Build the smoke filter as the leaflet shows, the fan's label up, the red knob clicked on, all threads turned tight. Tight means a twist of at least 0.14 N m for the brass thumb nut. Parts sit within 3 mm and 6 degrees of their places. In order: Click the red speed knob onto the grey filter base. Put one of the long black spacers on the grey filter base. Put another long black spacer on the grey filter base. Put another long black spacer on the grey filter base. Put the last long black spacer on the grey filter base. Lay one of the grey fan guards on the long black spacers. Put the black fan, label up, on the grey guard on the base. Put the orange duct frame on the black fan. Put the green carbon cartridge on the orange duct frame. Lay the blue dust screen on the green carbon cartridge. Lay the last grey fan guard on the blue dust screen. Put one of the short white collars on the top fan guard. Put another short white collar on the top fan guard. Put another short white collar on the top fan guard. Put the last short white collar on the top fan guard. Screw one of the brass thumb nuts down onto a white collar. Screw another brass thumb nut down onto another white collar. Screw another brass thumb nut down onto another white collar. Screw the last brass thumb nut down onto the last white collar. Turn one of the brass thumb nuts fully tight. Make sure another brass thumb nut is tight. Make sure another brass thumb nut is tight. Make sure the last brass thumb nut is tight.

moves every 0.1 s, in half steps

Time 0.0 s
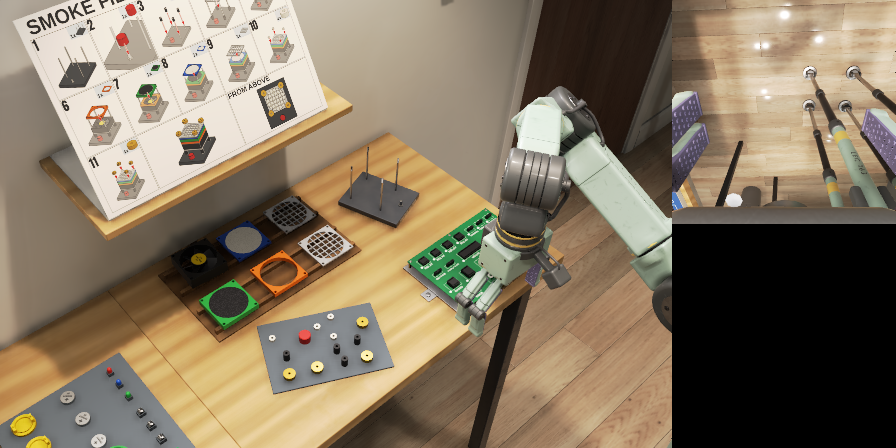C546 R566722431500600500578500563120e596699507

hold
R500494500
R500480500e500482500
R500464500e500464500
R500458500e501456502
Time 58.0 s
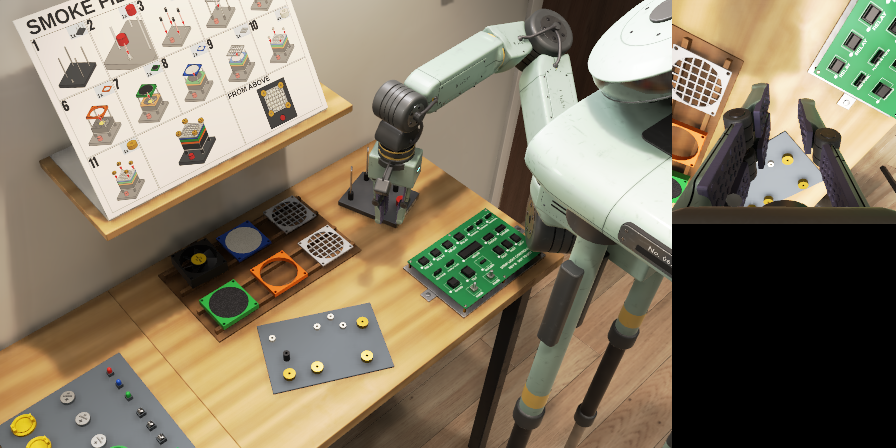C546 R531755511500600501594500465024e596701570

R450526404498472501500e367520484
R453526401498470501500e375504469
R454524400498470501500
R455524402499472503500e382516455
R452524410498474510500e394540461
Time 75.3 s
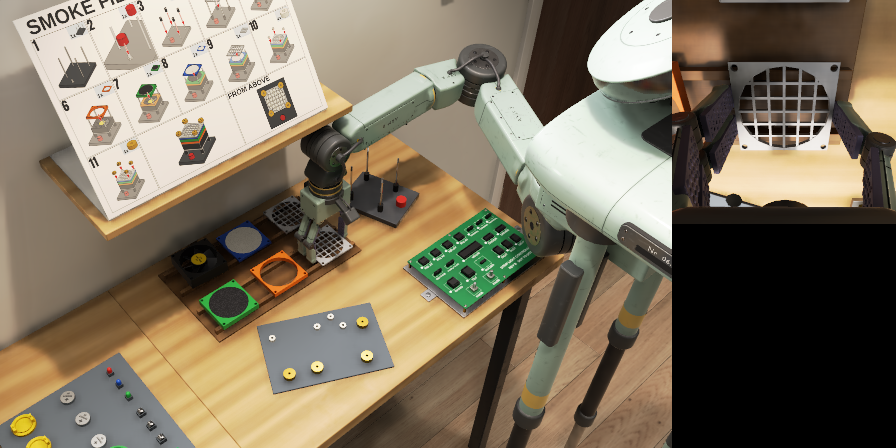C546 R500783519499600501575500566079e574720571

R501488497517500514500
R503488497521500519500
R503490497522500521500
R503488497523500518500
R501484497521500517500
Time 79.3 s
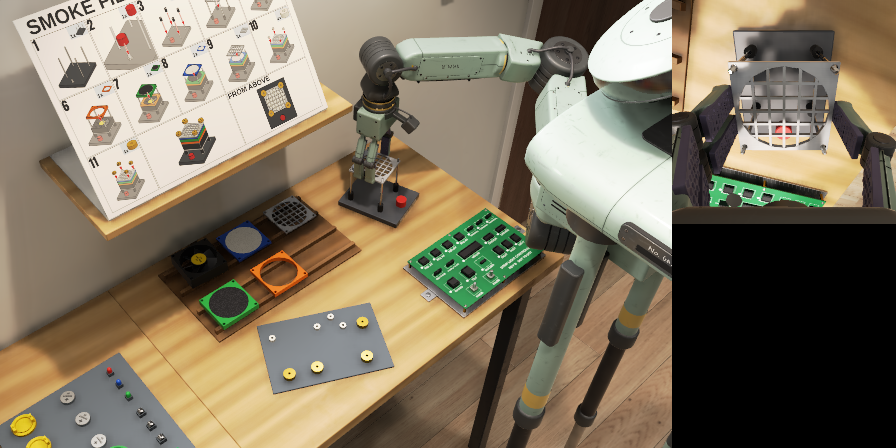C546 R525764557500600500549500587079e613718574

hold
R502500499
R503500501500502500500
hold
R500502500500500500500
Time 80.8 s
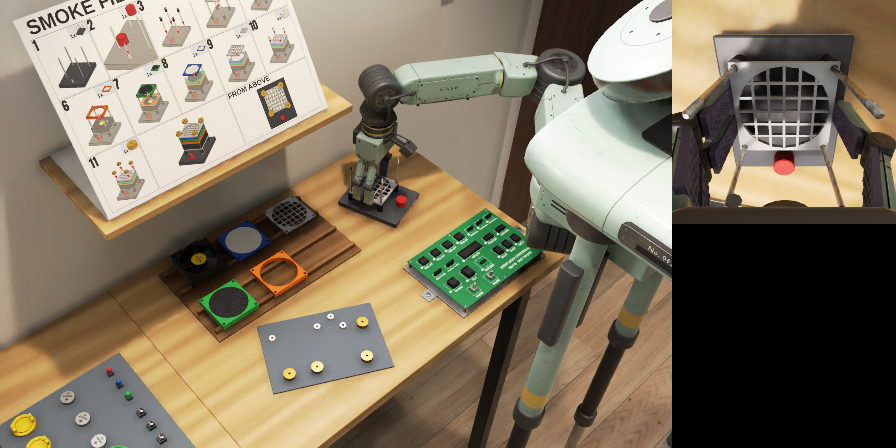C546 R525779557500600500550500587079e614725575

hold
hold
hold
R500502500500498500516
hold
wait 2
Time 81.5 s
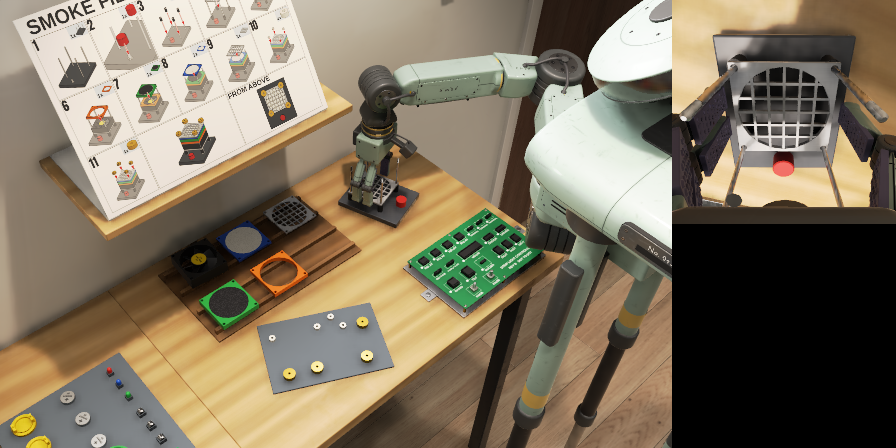C546 R525780557500600500549500587094e614725575

hold
hold
R500490500
R500474500
R500450500
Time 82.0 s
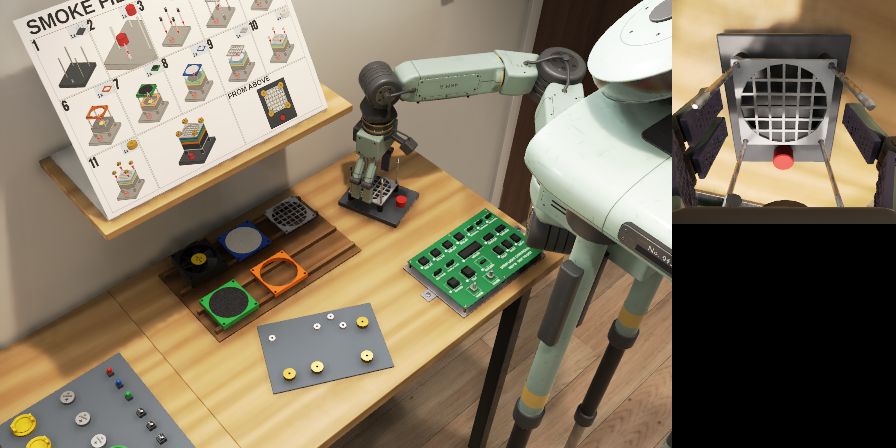C546 R525776557500600500549500587096e614724575

R500426500
R500412500
R501408497
R507420491500504500500
R518436481500508500500
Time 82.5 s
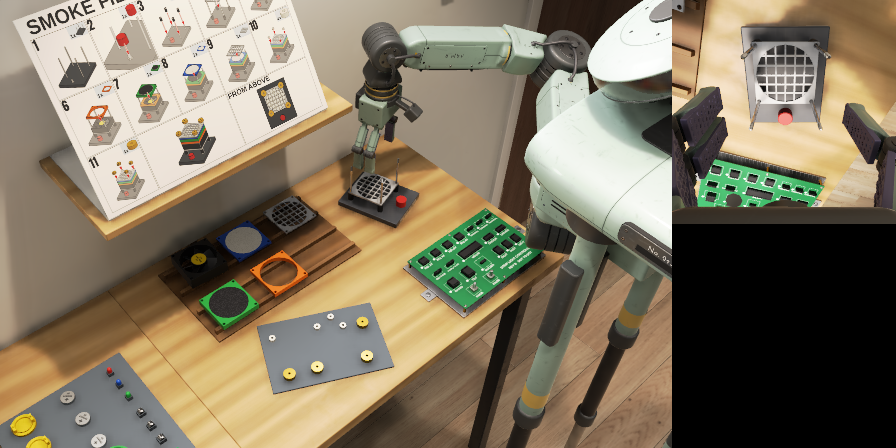C546 R526755556499600501551500586096e613714573

R531456467499514498500
R546472450499520498500
R551482443499524498500
R550488445500522500500
R540492456497518499500
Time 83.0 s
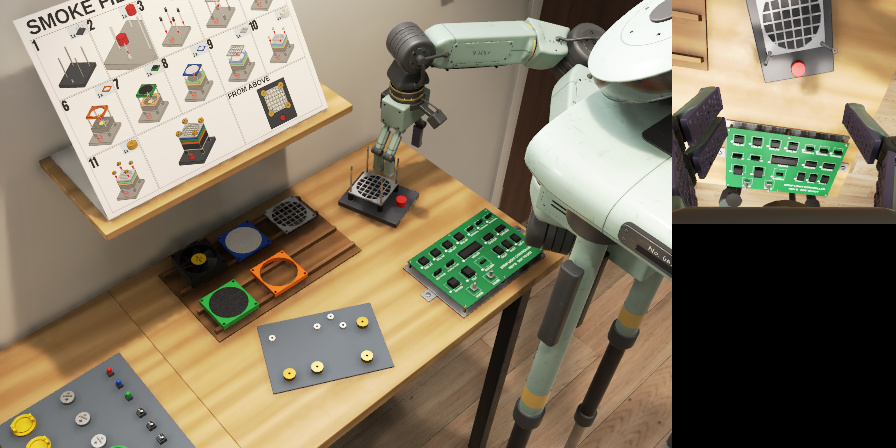C546 R538748543499600501565499576096e621707570

R528496468497512499500
R514498483497508499500
hold
hold
hold
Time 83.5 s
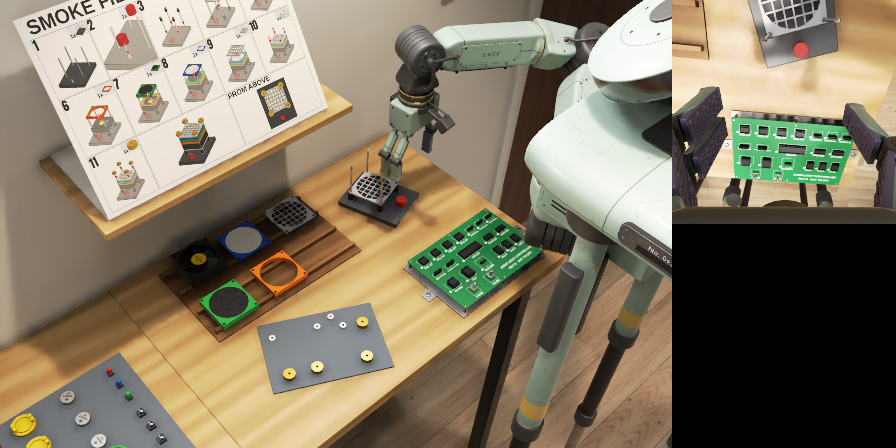C546 R541748540500600500569500573096e624706569

B498502500
B493507500
B487515500
B481523500
B475530500
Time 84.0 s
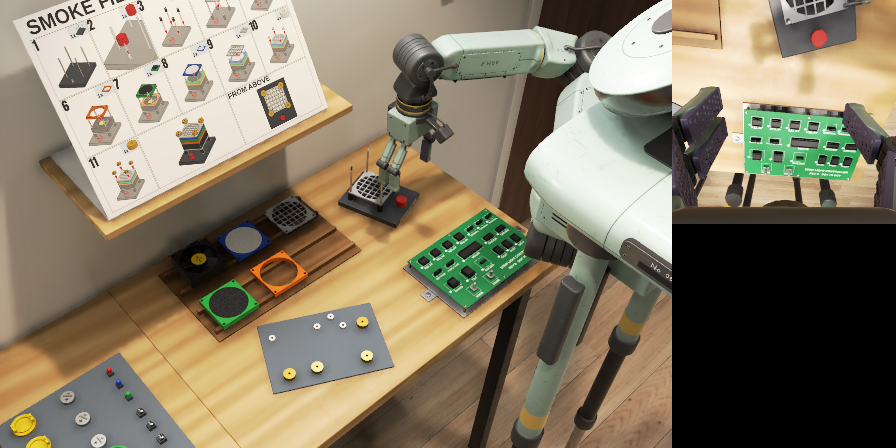C546 R539748531500600499569500573096e623706562

B471535500
B469538500
B468539500
R500500500 B468540500
B470537500
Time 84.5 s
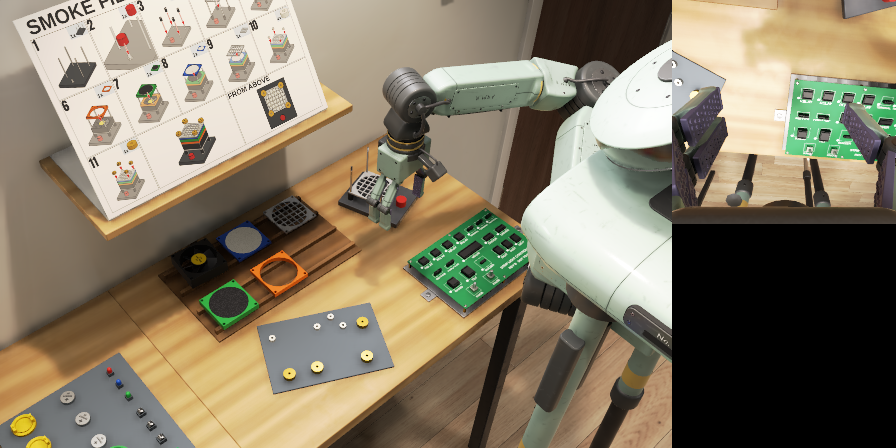C546 R534748505500600500569500573096e618706537

B473533500
B478527500
B483520500
B490512500
R501502502500500500500
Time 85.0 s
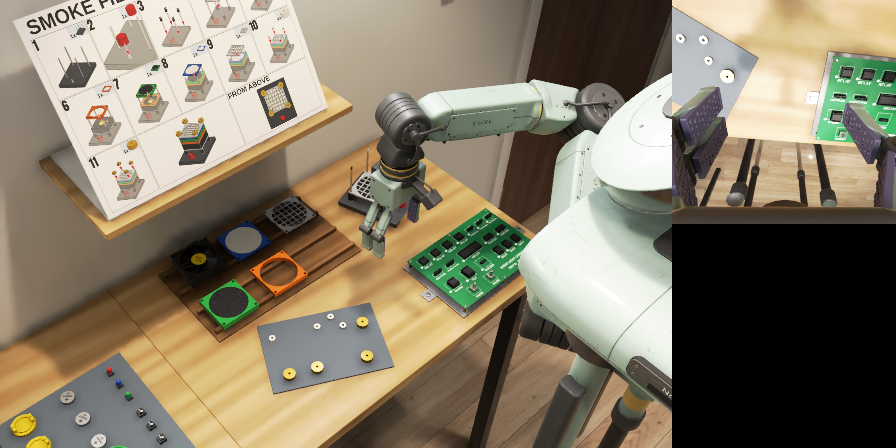C546 R531748491500600500569500573096e615706521

hold
hold
hold
hold
R500502500
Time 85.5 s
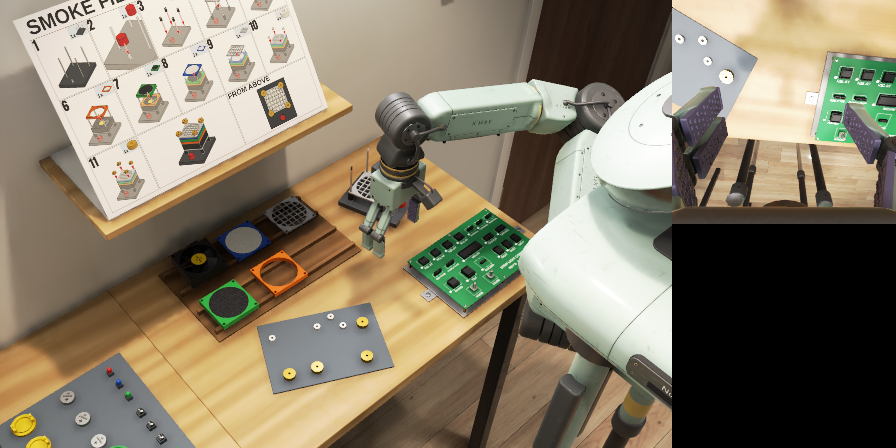C546 R531748492500600500569500573096e614706521

R500514500e500514500
R500530500e500530500
R500542500e500542500
R500544500e500544500
R500534500e500536500
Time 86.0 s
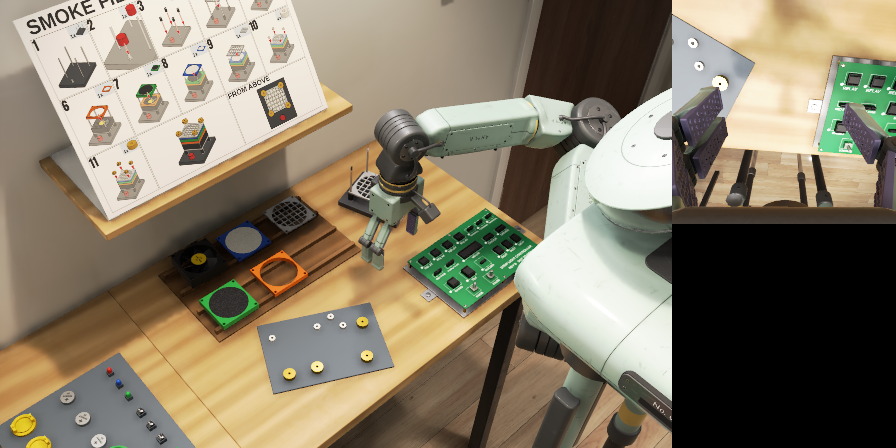C546 R531756492500600500569500573096e614714521

R500516500
hold
hold
hold
hold
R480500498503502503497
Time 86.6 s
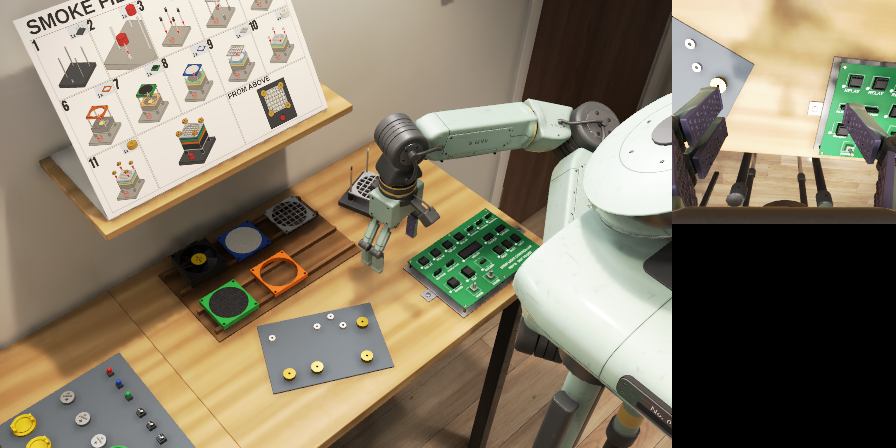C546 R531758492500600500569500573096e614716521

R455502496508502508500
R424504491515504513500
R402502490519506518500
R386502488520506520500
R384504489520506522500e399498503
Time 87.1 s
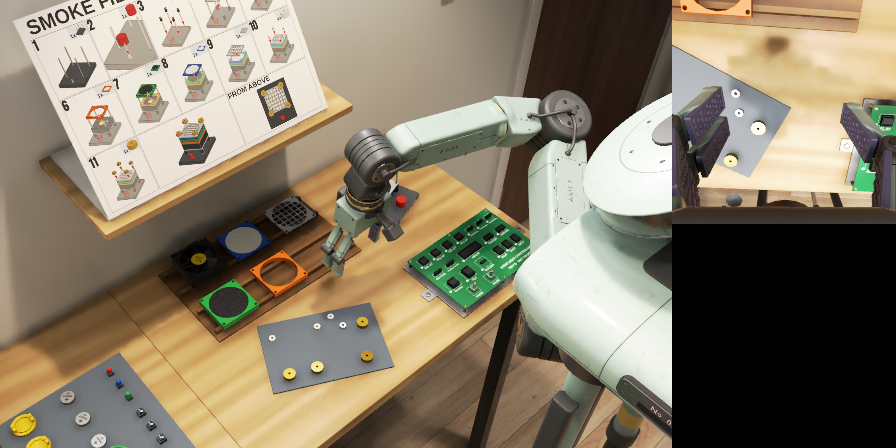C546 R511759489489599513572499570093e598710521

R384504489520506522500e398508501
R382506490521506524500e396516497
R381506493521506524500e399520494
R382510495518506522500e405514487
R383518501518506521500e413506481
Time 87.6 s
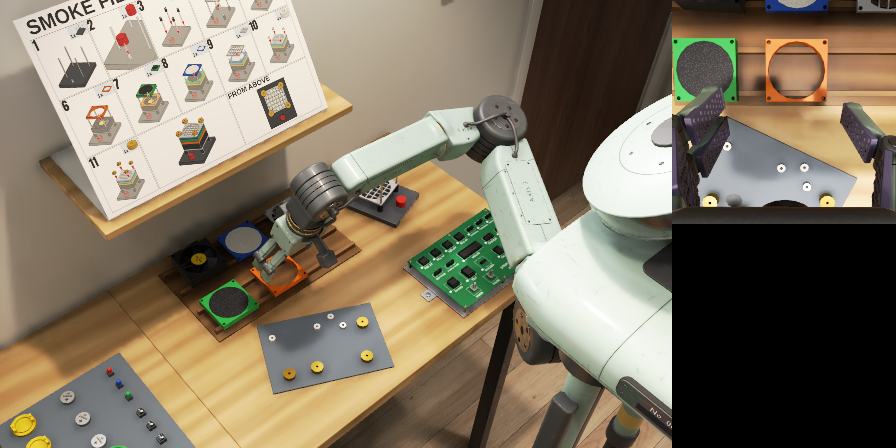C546 R483760487474592529575500566093e571713520

R388524509518504521500
R391534521515504520500
R399540529513504516500
R412544534509502511500
R431540532508502508500
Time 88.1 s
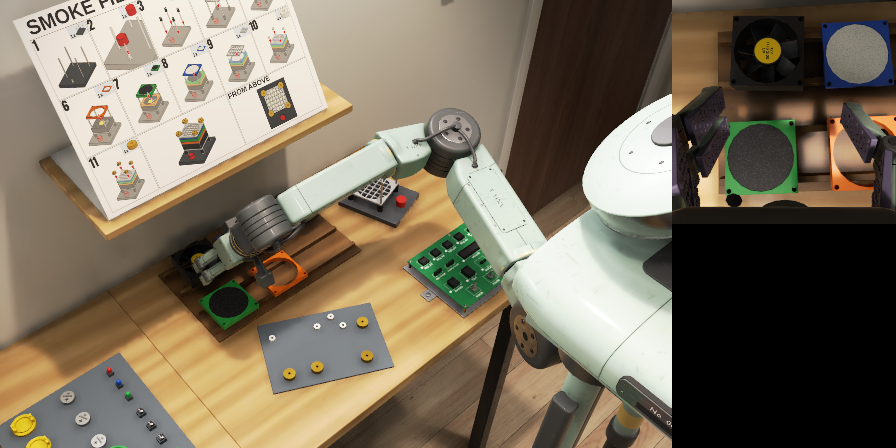C546 R453770493463583543578503563093e553717514

R453532527505502507500
R469520518
R485510511502500504500
hold
hold
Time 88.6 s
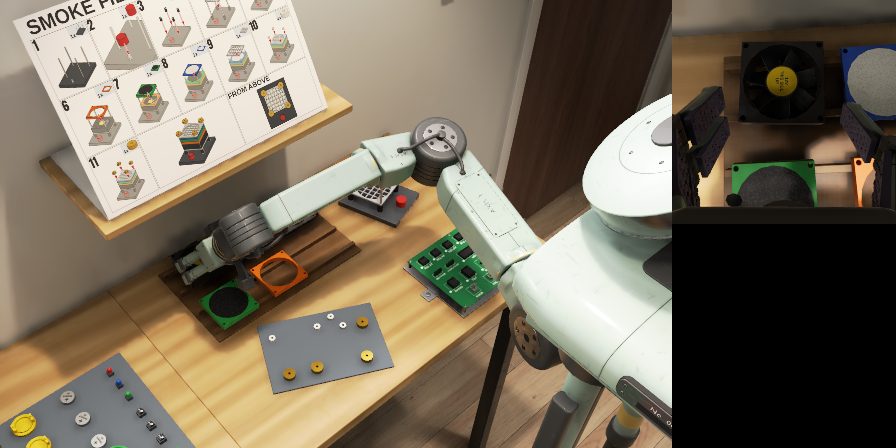C546 R446774497461580545579503562093e549720513

hold
R488498512
R478496525
R475496528
R479502522
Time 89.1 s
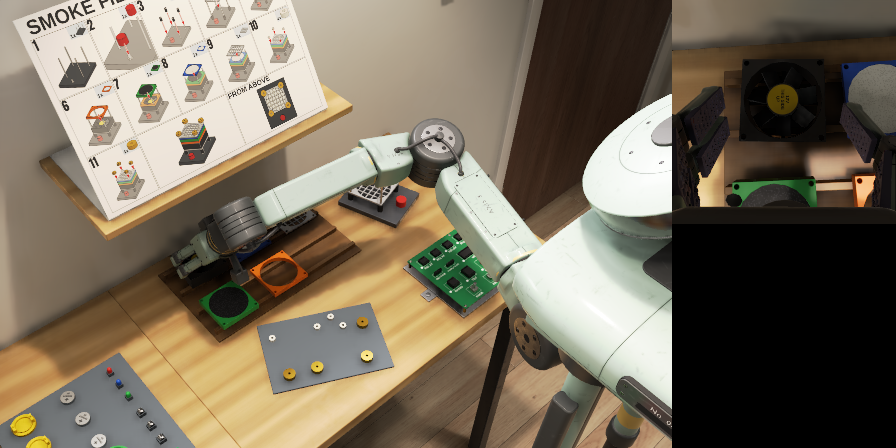C546 R442774501461580545579503562093e548721513

R488518512
R495534504
R498532501497500497500
R498520501491500495500
R499510503487500490500
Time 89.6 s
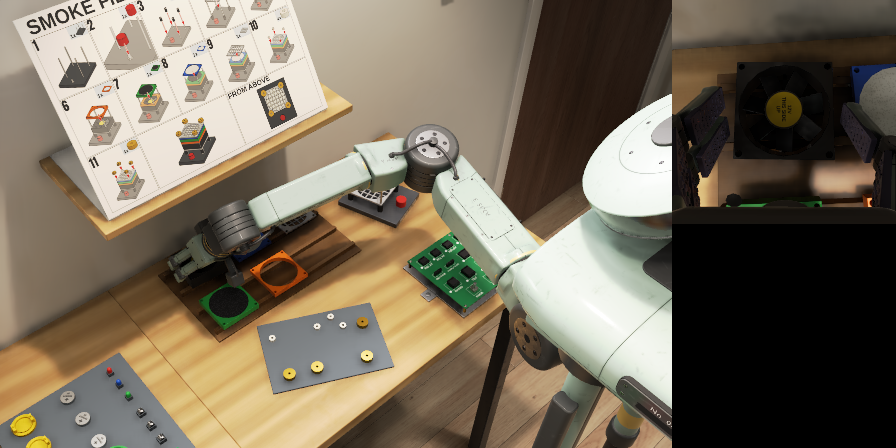C546 R441780502463582543579504562093e546724513

R499506503484500487500
R498504501482500484500
R498504501482500484500
R497504503482500484500
R497504503483500486500
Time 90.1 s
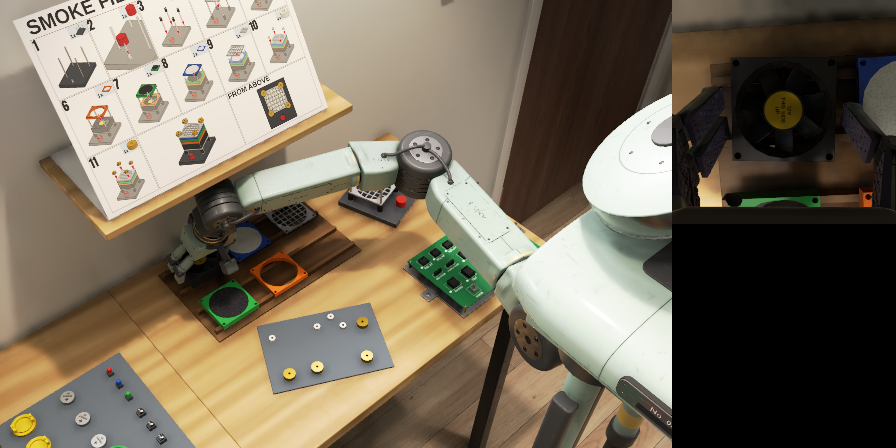C546 R440781503474592529579503561093e542726511

R498504501483500486500
R498504501483500486500
R499504503482500484500
R497504503482500484500
R496504502483500486500
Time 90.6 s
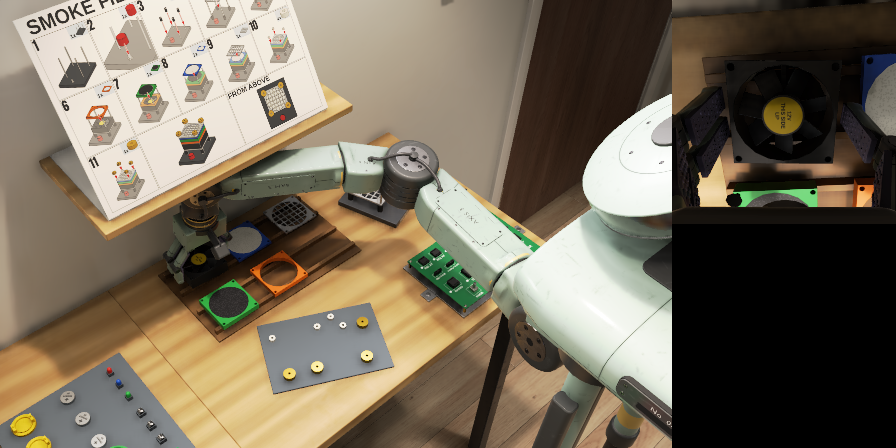C546 R440782503488598514579501561093e536729507

R497504503485500485500
R499504503485500485500
R499504503488500488500
R498504501491500493500
R500504500496500495500
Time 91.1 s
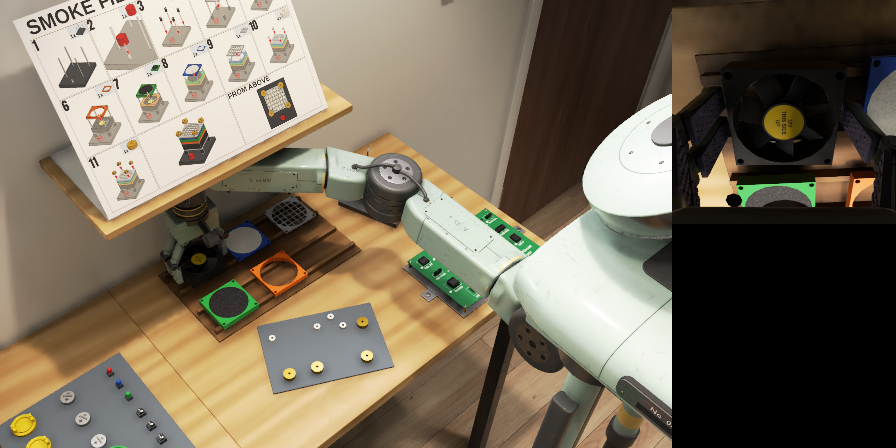C546 R439783504499600501579500561093e530732502

R500504500
R500502500
R500500500500500500500
R500500500500500500478
hold
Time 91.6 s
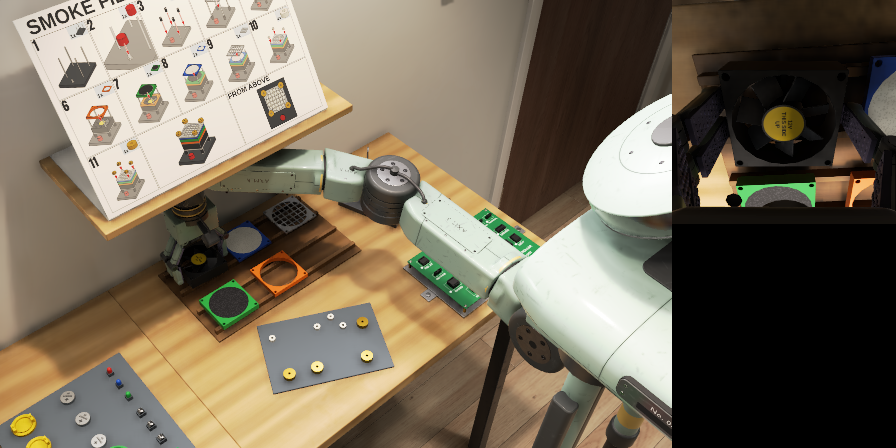C546 R439783504500600500579500561092e529732501

R500500500
hold
hold
hold
hold
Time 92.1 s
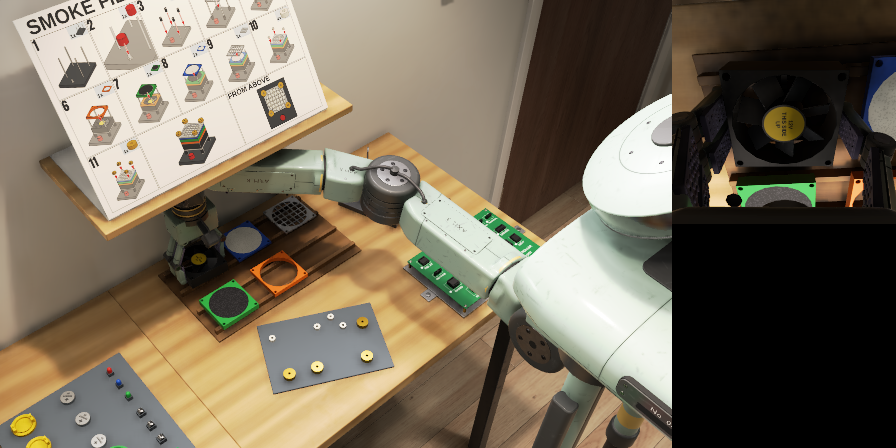C546 R439783504500600500579500561080e529732501

hold
R500498500
R500494500502500504500
R500490500507500506500
R502488499513500510500
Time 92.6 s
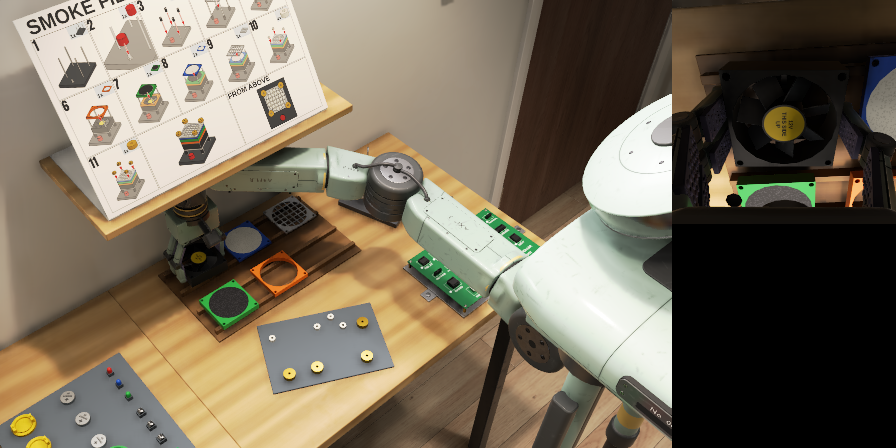C546 R439782504497600504579500561080e530731502

R503490497520500515500
R503490497523502518500
R503488497523502518500
R503488497523500518500e528490520
R503492497521500519500e528490519
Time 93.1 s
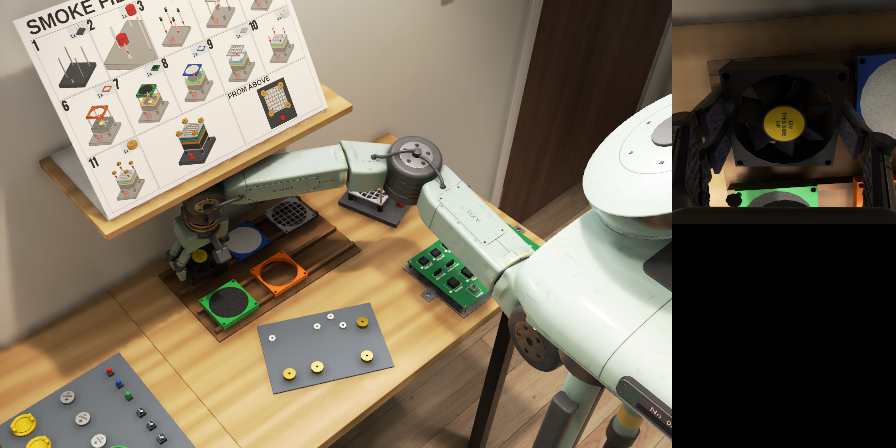C546 R440780503481595524580500560080e538727508

R505490496521502519500e526484515
R513486494521504519500
R531480491518508521500
R551472493514512522500
R576462495506516519500
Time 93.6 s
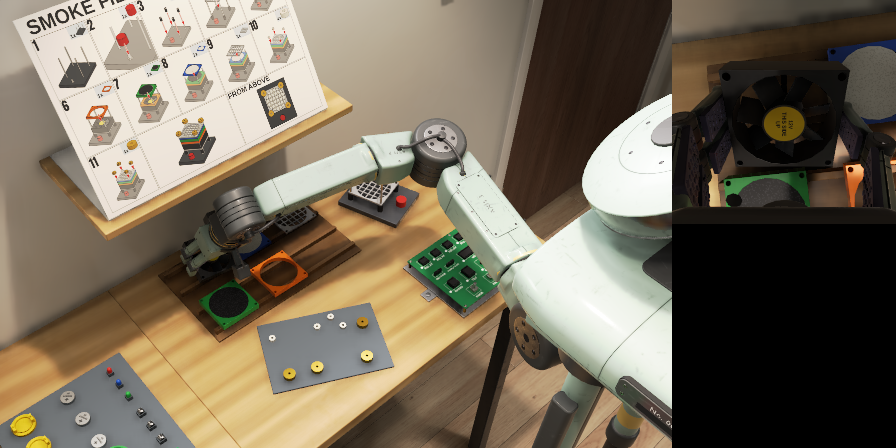C546 R448774501466585541583507555080e549721513

R593458499497520512500
R604466507487522506500
R607476517481524502500
R611486524478526501500e598506529
R614490527476528500500e603514527
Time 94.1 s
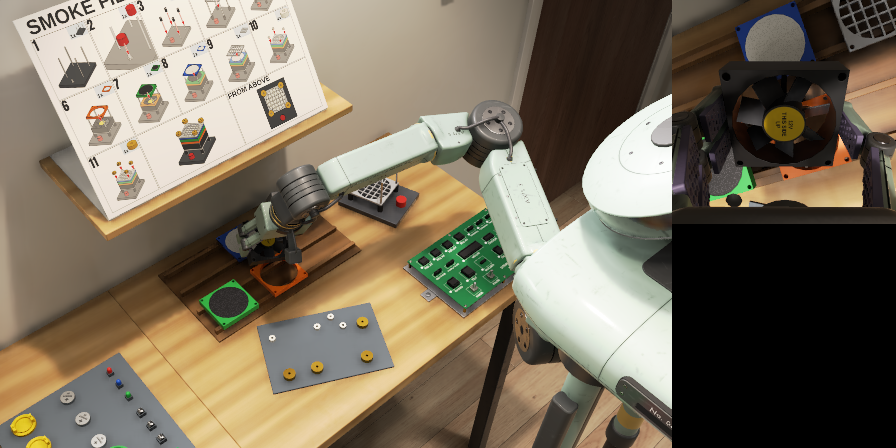C546 R476767504469588537592518535080e573717522

R610490528476528500500
R608486532476528500500
R606484539477530497500
R601480546477530497500
R591476554477530497500
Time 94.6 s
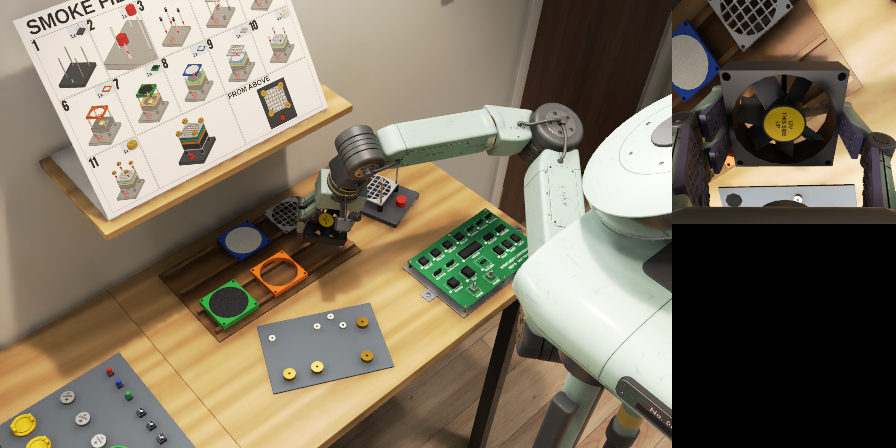C546 R503763514477594526597522506080e600720524

R587472565479532496500
R577470576478532494500
R566468582479530492500
R551472587481530491500
R537476591483530490500
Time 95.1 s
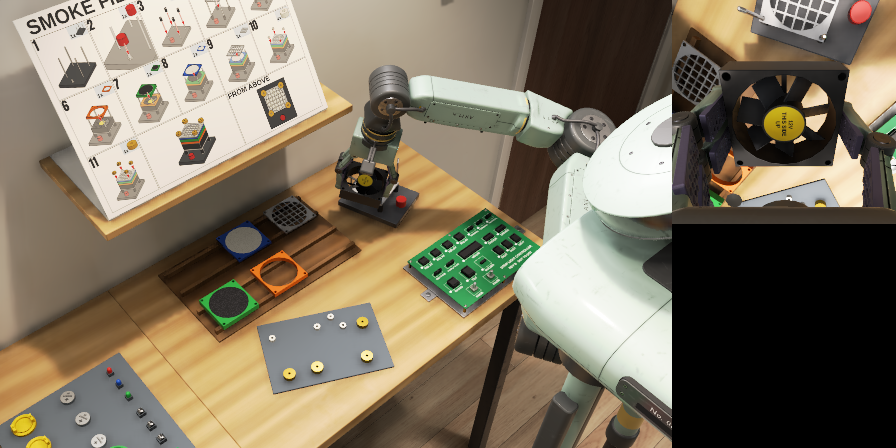C546 R520756534487598513596515475080e615721522

R526484591482528488500
R522490591484528487500
R517498580488524488500
R514500568492522491500e473476499
R511500550493516494500e481474495
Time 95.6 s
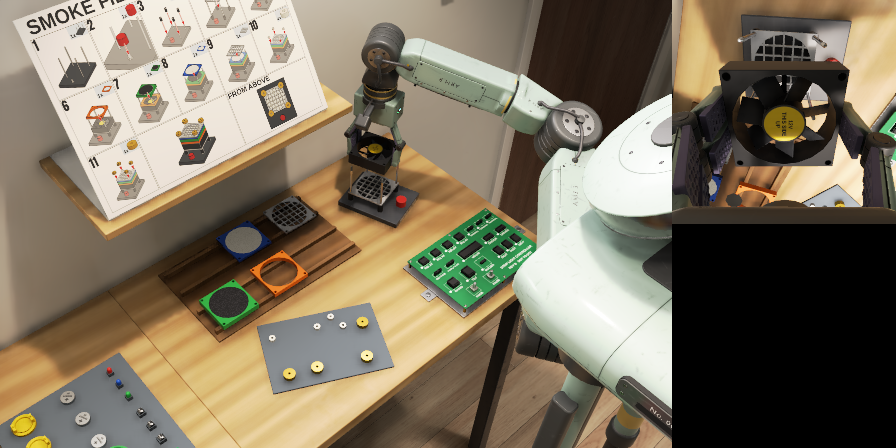C546 R525754554498600502589502455080e608718523

R508498534496510495500
hold
R500500504
hold
hold
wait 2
